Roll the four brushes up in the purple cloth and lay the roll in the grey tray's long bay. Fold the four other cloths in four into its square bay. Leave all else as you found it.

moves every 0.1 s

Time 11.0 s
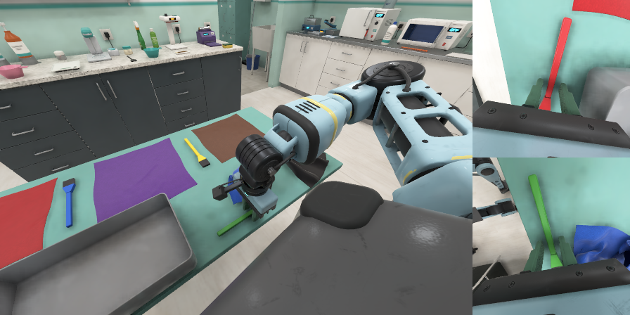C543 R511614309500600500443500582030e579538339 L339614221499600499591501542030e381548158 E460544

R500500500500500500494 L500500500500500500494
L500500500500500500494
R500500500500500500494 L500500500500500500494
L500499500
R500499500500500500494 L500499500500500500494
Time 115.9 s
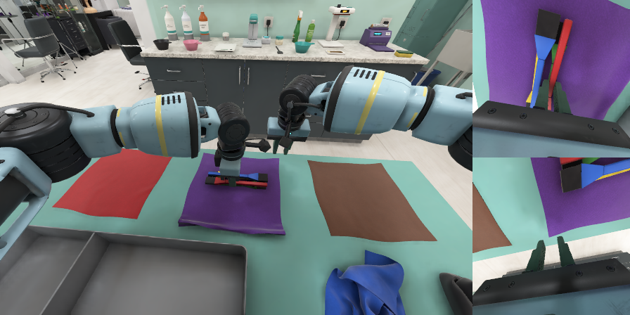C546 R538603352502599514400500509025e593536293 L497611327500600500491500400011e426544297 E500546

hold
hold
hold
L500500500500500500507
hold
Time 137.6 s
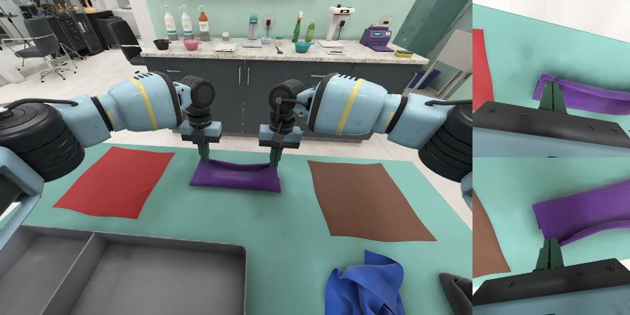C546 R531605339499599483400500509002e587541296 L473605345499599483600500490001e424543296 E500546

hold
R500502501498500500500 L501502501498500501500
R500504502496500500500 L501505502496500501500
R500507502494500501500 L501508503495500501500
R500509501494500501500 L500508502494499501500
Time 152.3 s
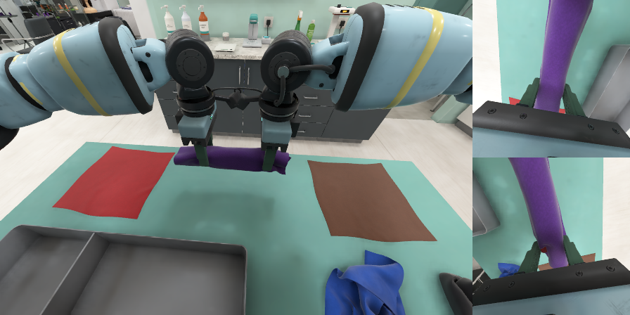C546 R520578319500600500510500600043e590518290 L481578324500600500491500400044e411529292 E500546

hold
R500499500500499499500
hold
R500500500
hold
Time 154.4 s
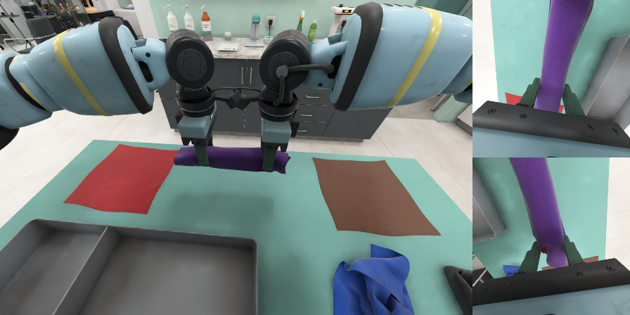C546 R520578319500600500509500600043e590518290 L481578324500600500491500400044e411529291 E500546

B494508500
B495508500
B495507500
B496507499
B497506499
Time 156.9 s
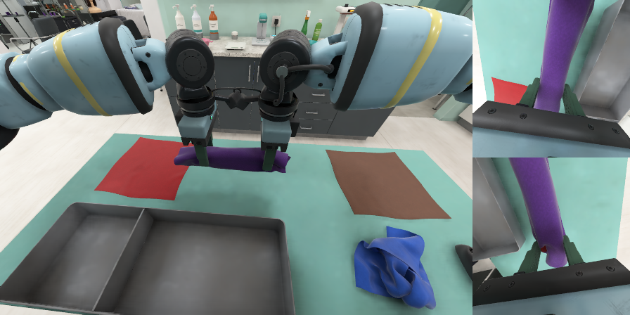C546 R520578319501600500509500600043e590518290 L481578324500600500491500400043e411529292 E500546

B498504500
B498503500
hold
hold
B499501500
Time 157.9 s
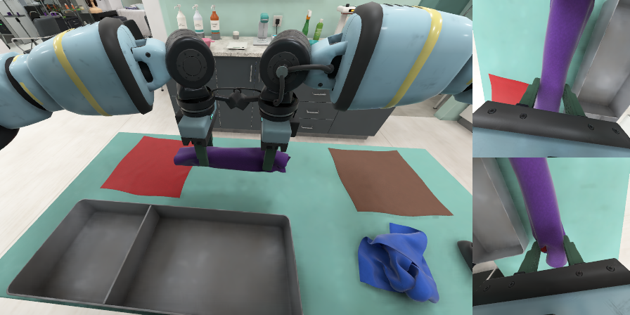C546 R520578319500600500509500600043e590518290 L481578324500600500491500400043e411529291 E500546

B495508499
B495508500
B494508500
B494509500
B495509500
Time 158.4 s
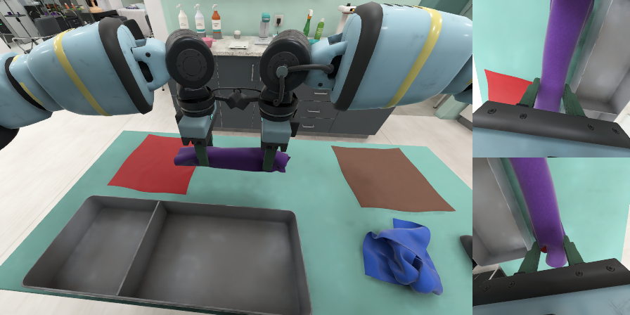C546 R520578319500600500509500600043e590518290 L481578324500600500491500400043e411529291 E500546

B495508500
B495507500
B496506500
B497505500
B497504500
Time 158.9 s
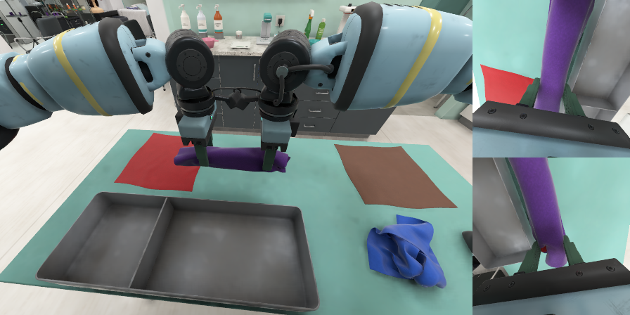C546 R520578319500600500509500600043e590518290 L481578324500600500491500400043e411529292 E500546

B498503500
hold
B500501500
B499502500
B498503500
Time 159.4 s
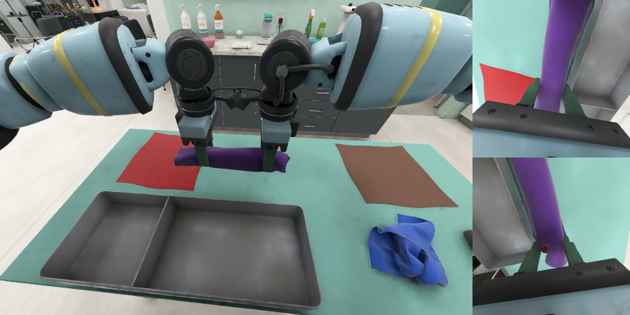C546 R519578319500600500509500600043e590518290 L481578323500600500491500400043e411529291 E500546

B497504500
B497505500
B496506500
B496507500
B495508500
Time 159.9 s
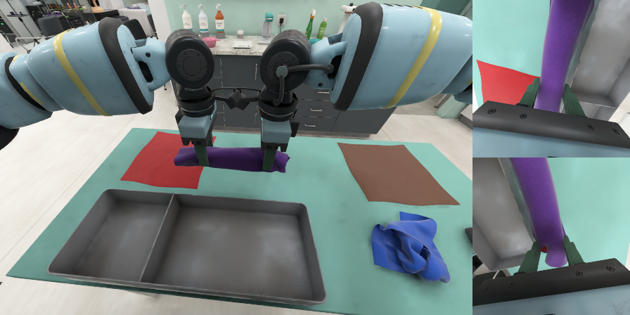C546 R520578319500600500509500600043e590518290 L481578324500600500491500400043e411529291 E500546

B495508500
B494508500
B494508500
B494509499
L500500500500501500497 B495509499
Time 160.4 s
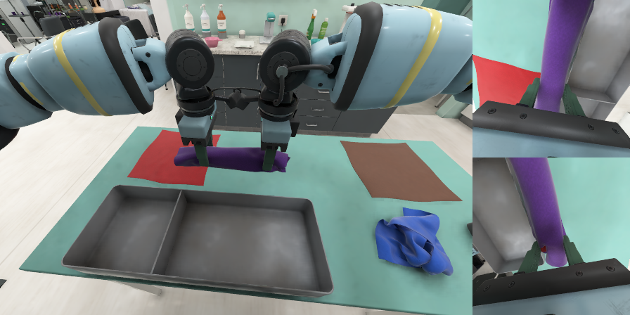C546 R520578319500600500509500600043e590518290 L481578324500600500491500400043e411529292 E500546

B495508500
B496507500
B496506500
B497504500
B498503500
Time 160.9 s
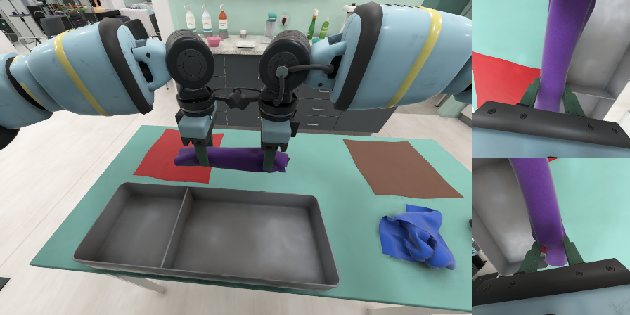C546 R520578319501600500509500600043e590518290 L481578324500600500490500400043e411529292 E500546

B499502500
hold
B499502500
B497504500
B496506500
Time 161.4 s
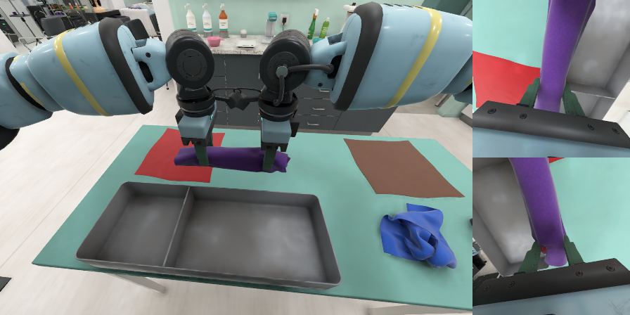C546 R519578319500600500509500600043e589518290 L481578324500600500490500400043e411529291 E500546

B496507500
B496507500
B496506500
B497504500
hold
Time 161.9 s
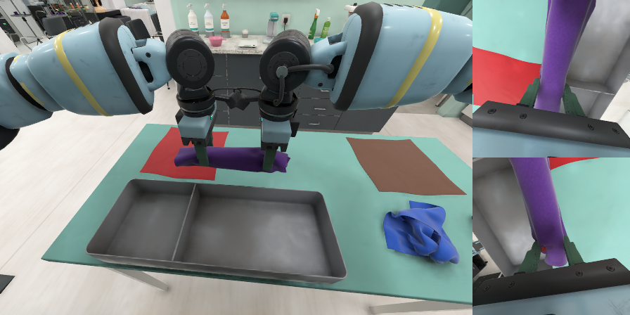C546 R520578319501600500509500600043e590518290 L481578324500600500490500400043e411529292 E500546

hold
hold
hold
hold
hold
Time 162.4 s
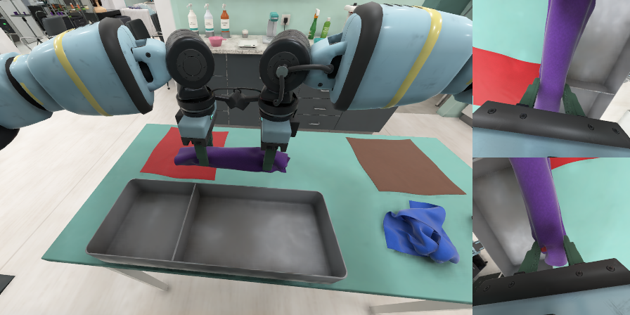C546 R520578319500600500509500600043e590518290 L481578324500600500490500400043e411529292 E500546

hold
hold
hold
hold
hold
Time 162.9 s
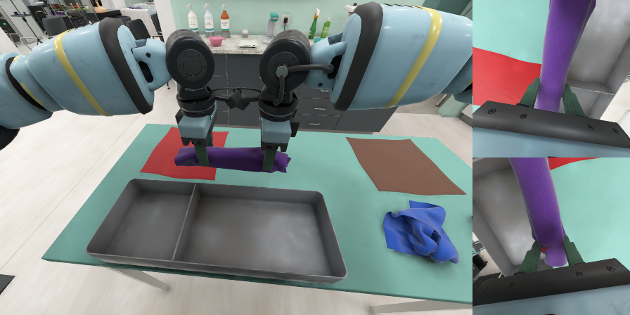C546 R520578319500600500509500600043e590518290 L481578324500600500490500400043e411529292 E500546

hold
hold
hold
hold
hold
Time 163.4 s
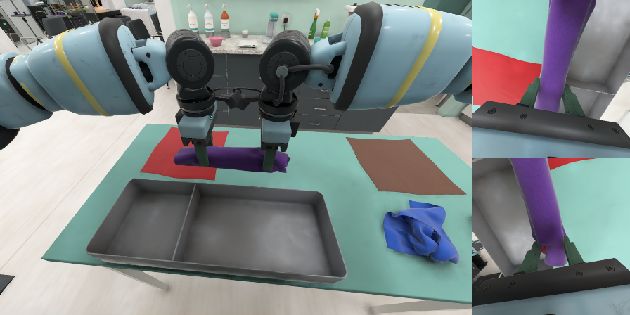C546 R520578319500600500509500600043e590518290 L481578324500600500490500400043e411529292 E500546

hold
hold
hold
hold
hold
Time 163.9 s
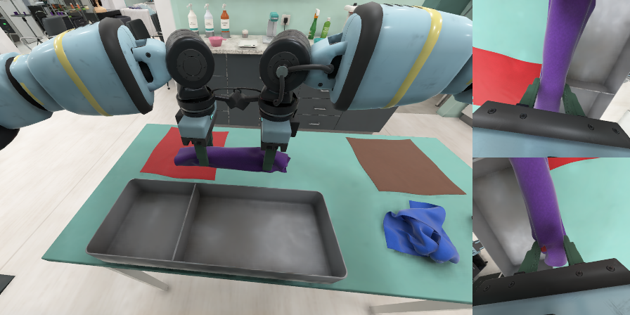C546 R520578319500600500509500600043e590518290 L481578324500600500490500400043e411529292 E500546

hold
hold
hold
hold
hold
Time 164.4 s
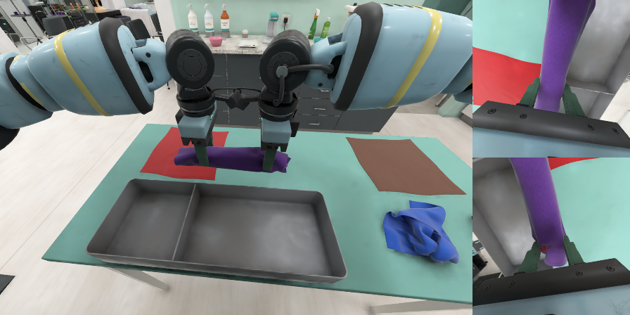C546 R520578319500600500509500600043e590518290 L481578324500600500490500400043e411529292 E500546

hold
hold
hold
hold
hold
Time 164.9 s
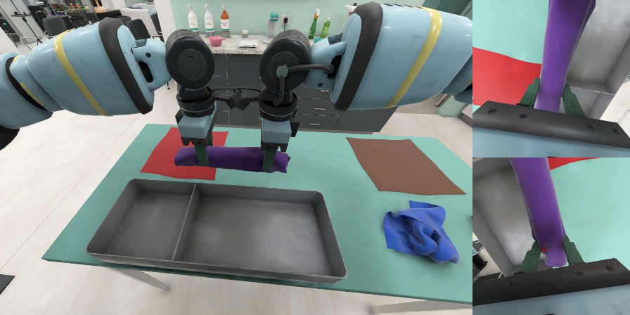C546 R520578319500600500509500600043e590518290 L481578324500600500490500400043e411529292 E500546

hold
hold
hold
hold
hold
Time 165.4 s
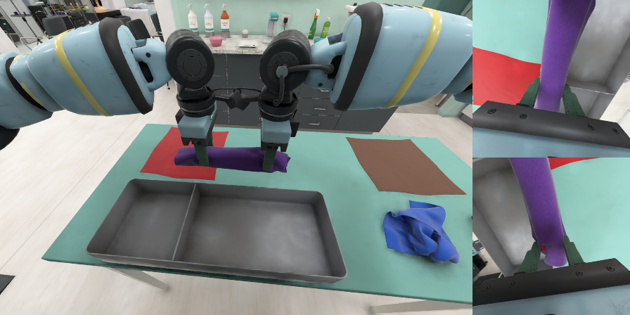C546 R520578319500600500509500600043e590518290 L481578324500600500490500400043e411529292 E500546

hold
hold
hold
hold
hold
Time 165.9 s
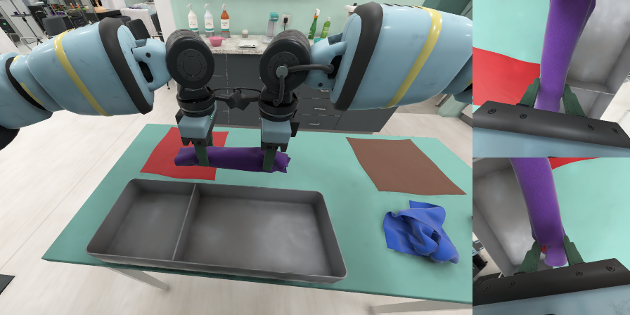C546 R520578319500600500509500600043e590518290 L481578324500600500490500400043e411529292 E500546

hold
hold
hold
hold
hold
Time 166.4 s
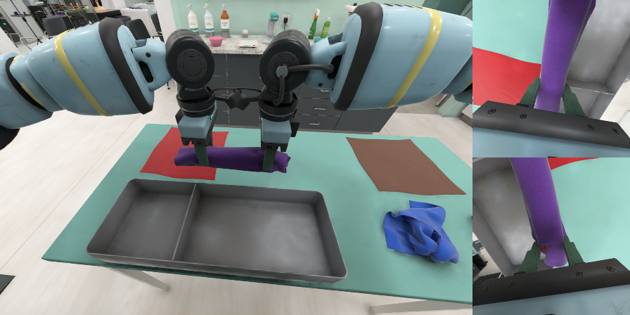C546 R520578319500600500509500600043e590518290 L481578324500600500490500400043e411529292 E500546

hold
hold
hold
hold
hold
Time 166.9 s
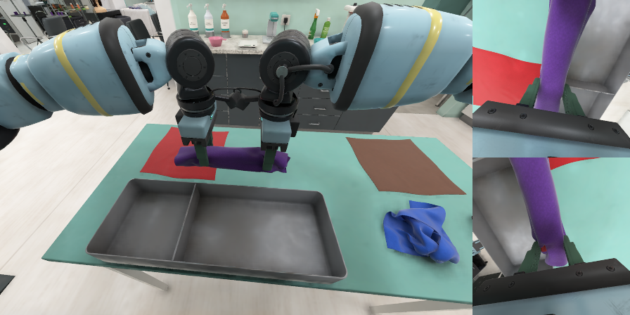C546 R520578319500600500509500600043e590518290 L481578324500600500490500400043e411529292 E500546

hold
hold
hold
hold
hold
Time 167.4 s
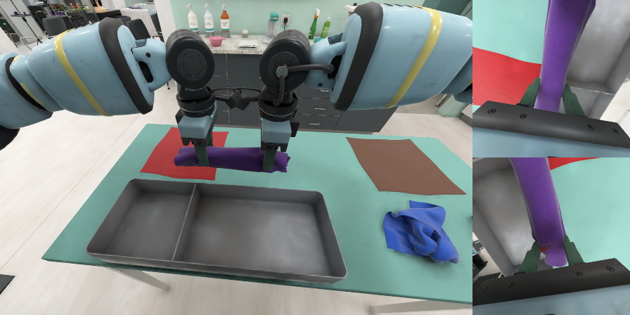C546 R520578319500600500509500600043e590518290 L481578324500600500490500400043e411529292 E500546

hold
hold
hold
hold
hold
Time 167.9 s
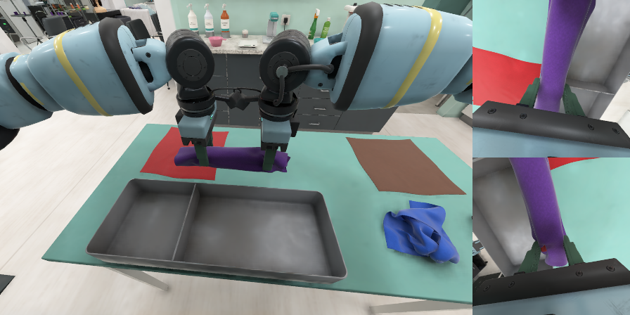C546 R520578319500600500509500600043e590518290 L481578324500600500490500400043e411529292 E500546

hold
hold
hold
hold
hold
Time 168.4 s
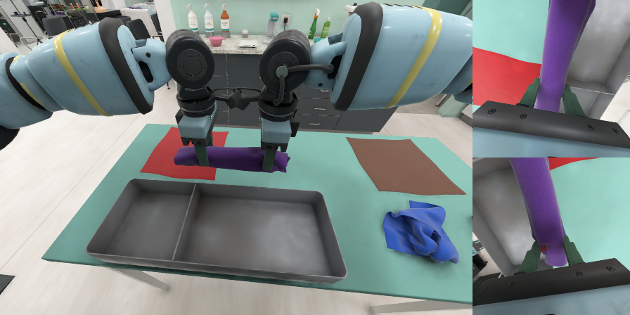C546 R520578319500600500509500600043e590518290 L481578324500600500490500400043e411529292 E500546

hold
hold
hold
hold
hold
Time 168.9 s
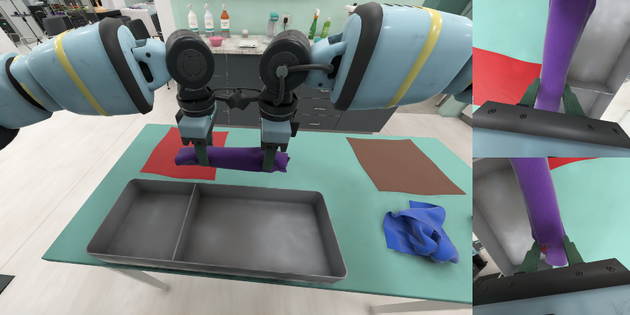C546 R520578319500600500509500600043e590518290 L481578324500600500490500400043e411529292 E500546

hold
hold
hold
hold
hold
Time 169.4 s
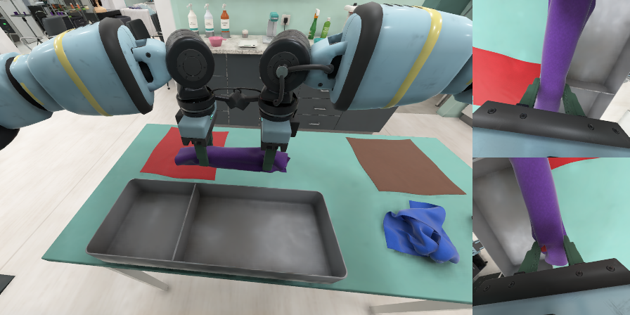C546 R520578319500600500509500600043e590518290 L481578324500600500490500400043e411529292 E500546

hold
hold
hold
hold
hold
hold
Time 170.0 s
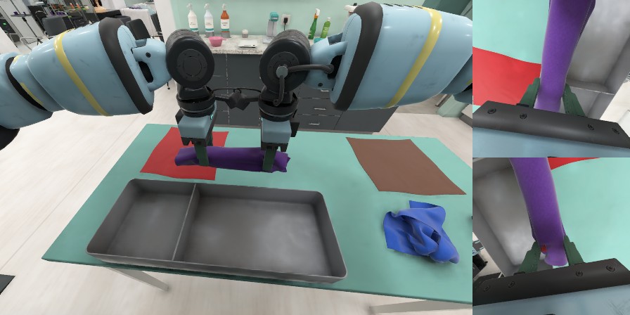C546 R520578319500600500509500600043e590518290 L481578324500600500490500400043e411529292 E500546

hold
hold
hold
hold
hold
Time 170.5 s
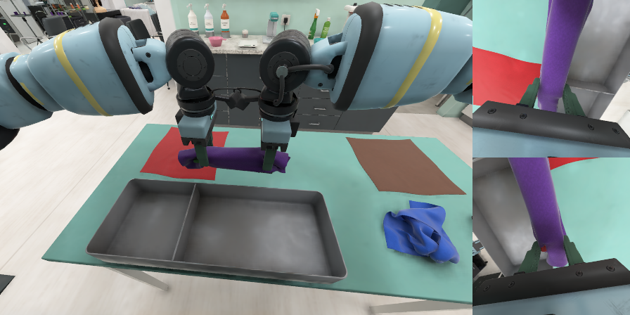C546 R520578319500600500510500600043e590518290 L481578324500600500490500400043e411529292 E500546

hold
R507500496 L507500496
R515499492 L515499492
R523499487 L522499487
R526499483 L526499482
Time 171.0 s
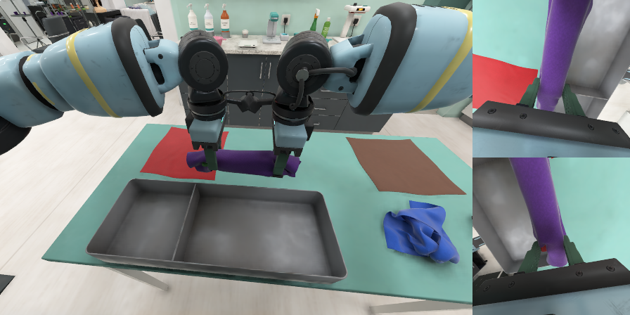C546 R527578315500600500510500600043e596518288 L488578320500600500490500400043e415529293 E500546

R525500478 L524500477
R521500474 L520500473
R512500470 L511501470e505495500
R503500467e510494491 L502501468e497494498
R498501466e505493494 L496502466
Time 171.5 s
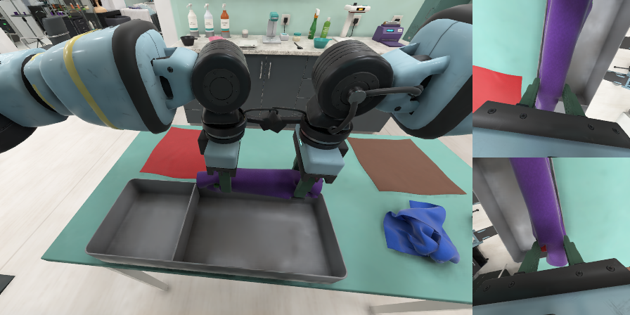C546 R534577300500600500509500600043e607517281 L495578304501600500490500400043e419527293 E500546

R497503466e503495496 L495502466
R497505466e502496497 L495504466
R497506467 L495506467
R496511471 L495511472
R497518477 L496518478
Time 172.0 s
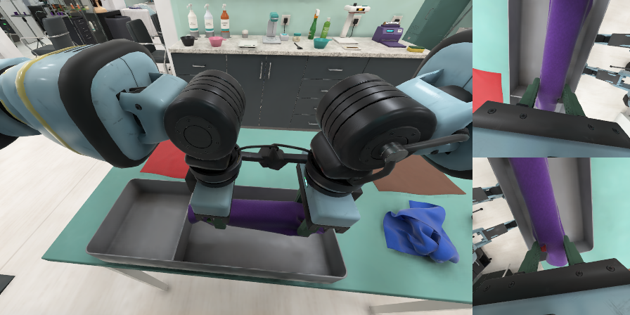C546 R532582283500600501509499600043e608515280 L494582287501600500490501400043e416527293 E500546

R499527486 L497527486
R500532494 L499532494
R500534500e496516509 L500534501
R500533505e496515508 L500533505
R501531512 L500531512
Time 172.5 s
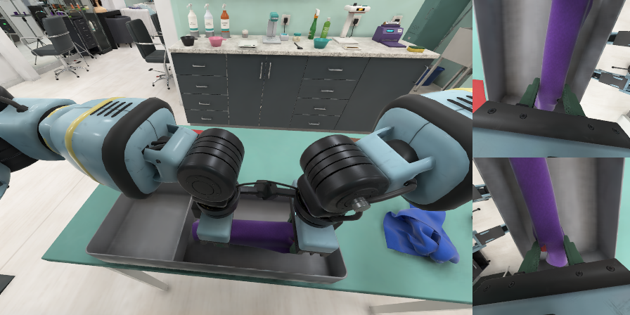C546 R532598282500600500509500600043e606523284 L494599286501600500490500401043e417536294 E500546

R502528518 L502528519
R503524521 L502523521e503511501
R502519519 L502519519
R502514515 L501513515
R501510511 L501509511
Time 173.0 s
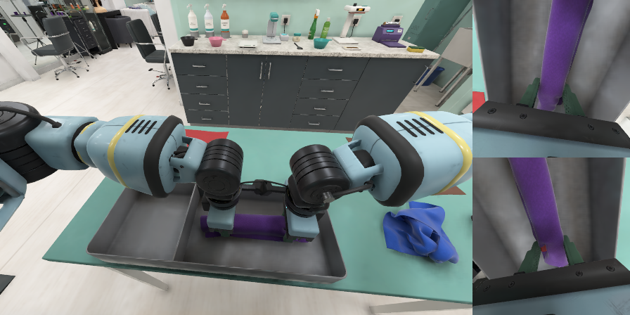C546 R533609291500600500509500600043e605531287 L494610295500600500490500401043e418543295 E500546

R501504506 L500504506
hold
R500500501
hold
hold
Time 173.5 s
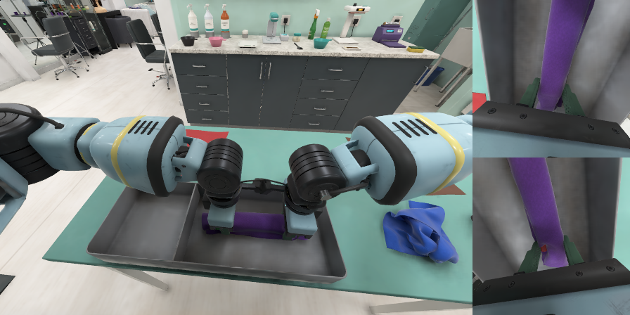C546 R533610292500600500509500600043e605531287 L494610296501600500490500401043e418543295 E500546

hold
hold
hold
hold
hold
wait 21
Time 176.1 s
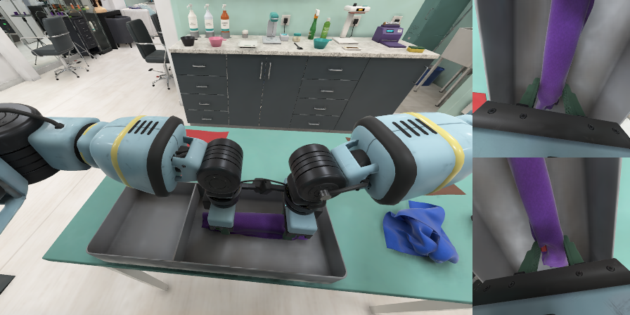C546 R533610292501600500509500600043e605531287 L494610296500600500490500401043e418543295 E500546

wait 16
L500501501
R500502500 L500502501
R500503500 L501503500
R500499500 L500499500
L500498500
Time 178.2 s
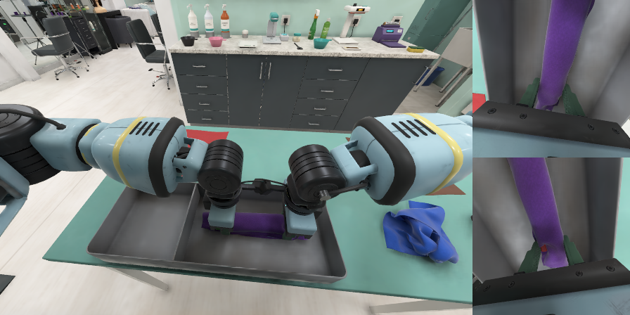C546 R533610292501600500510500600043e605531287 L494611296500600500490500401043e418544295 E500546

hold
hold
hold
hold
hold
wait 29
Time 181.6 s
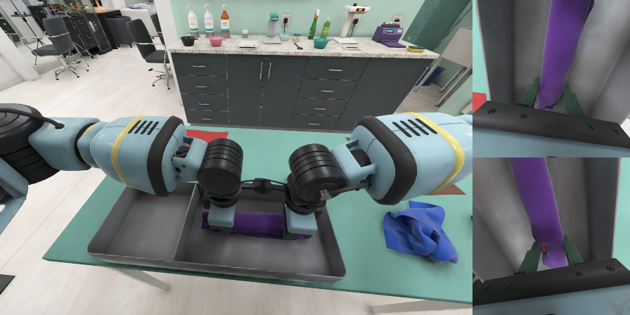C546 R533610292501600500509500600043e605531287 L494610296500600500490500401043e418544295 E500546

hold
hold
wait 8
R500502500 L500501500
R500503500 L500503500
R500503500 L501504500
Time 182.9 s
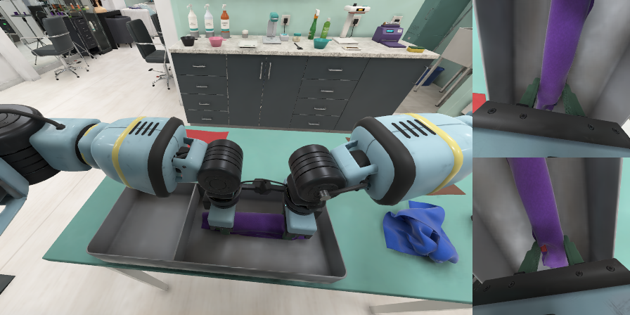C546 R533610292500600500509500600043e605532287 L494611296500600500490500401044e418544295 E500546

R500500500 L500499500
hold
hold
hold
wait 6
R500500500500500500503 L500500501500500500503
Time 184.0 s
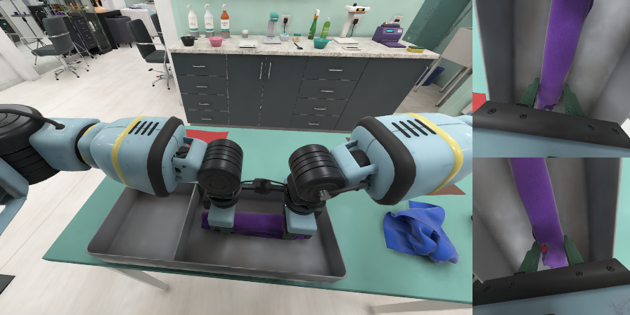C546 R533610292500600500510500600043e605532287 L494611296500600500490500401043e418544295 E500546

hold
R501500500500500500506 L501500500500500500505
hold
R500500500500500500506 L500500500500500500506
hold
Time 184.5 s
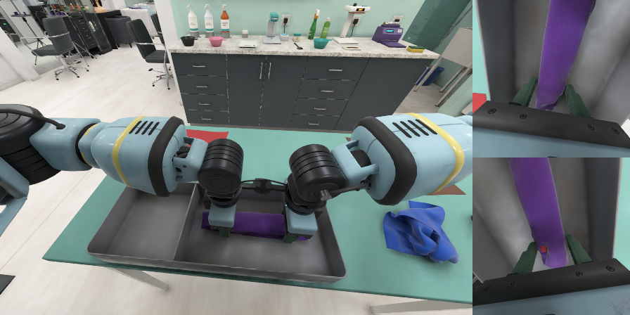C546 R533610292500600500510500600058e605532287 L494611296500600500490500400058e418544295 E500546

hold
hold
L500499499
R500496500 L500496499
R500492500 L500492500500500500503
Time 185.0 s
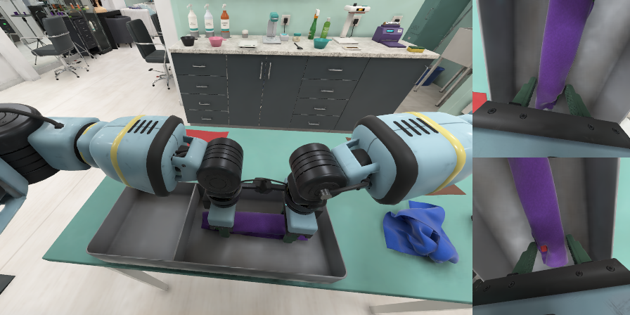C546 R533609292500600500510500600058e605531287 L494610296500600500490500401058e418543295 E500546

R500486500 L500487500
R500482499 L500482500
R500477500 L500477500
R500473500 L500473500
R500469500 L500469500
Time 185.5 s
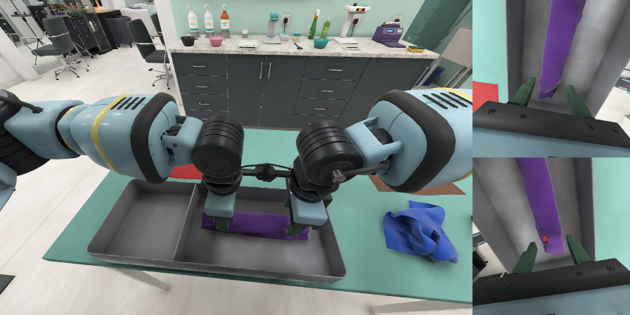C546 R533597292500600500510500600058e607526285 L494598296501600500490500400061e417538295 E500546

R500466499e502481493 L500466500e500479499
R500465500e501479492 L500465500e500478497
R500467500e499488495 L500466500e500481497
R500471500e501486494 L500471500e501485497
R501477500 L500477500
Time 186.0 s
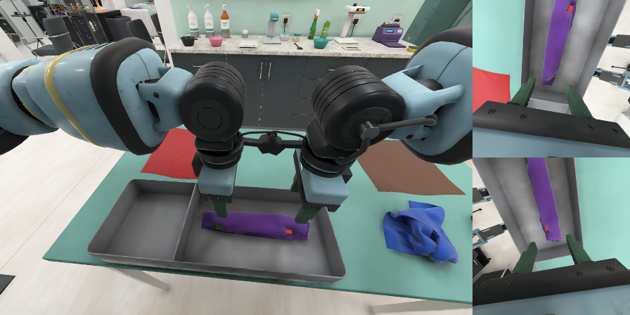C546 R533580292500600500510500600058e608518281 L494580296501600500490500400061e417528293 E500546

R500486500 L500487500
hold
hold
hold
B501502500
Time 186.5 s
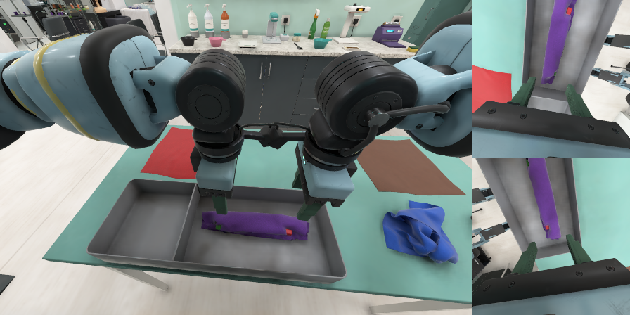C546 R533578292500600500510500600058e608515280 L494578296501600500490500400061e417527293 E500546

B504508500
B509515500
B513523501
B516528501
B518531501
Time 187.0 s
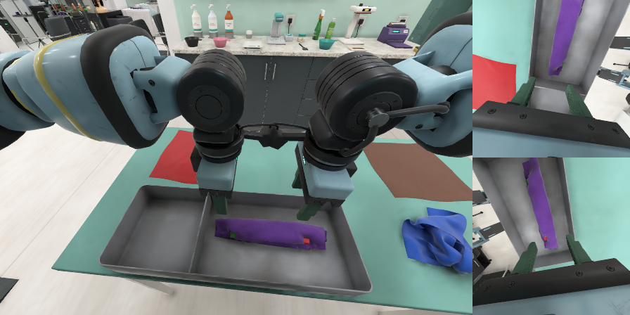C546 R533578292500600500510500600058e610516279 L494578296501600500490500400061e419527292 E500546

B518532500
B517530500
B515525500
B511519501
B506511501
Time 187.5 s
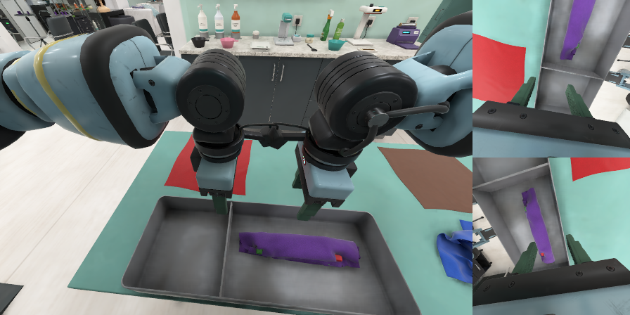C546 R533578292501600500510500600058e609515280 L495578296501600500490500400061e418527292 E500546

hold
hold
hold
hold
hold
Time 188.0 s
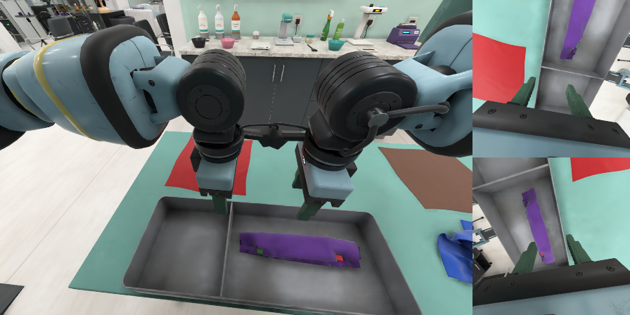C546 R533578292500600500510500600058e608516280 L494578296501600500490500400061e417527293 E500546

hold
hold
R497500507 L493500507500500500497
R493501515500500500495 L484501516500500500494
R489503523 L476503524
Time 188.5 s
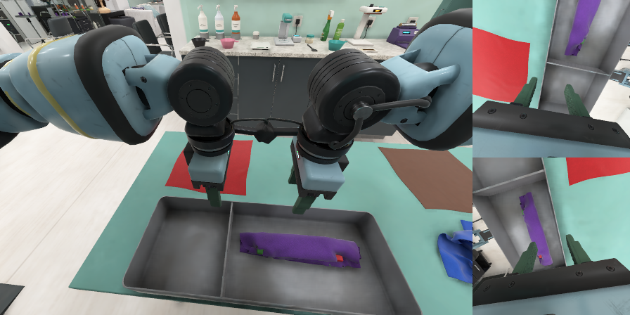C546 R531578296500600500510500600053e606516282 L490579301501600500490500400055e414527292 E500546

R488505528500500500494 L472505529500500500494
R487506530500500500495 L471506532
R487508531501500500494 L472508533500500500496
R487510531501500501496e482506511 L472509534e484506494
R487511532500500501495e482505510 L473511534500500500496e487505496
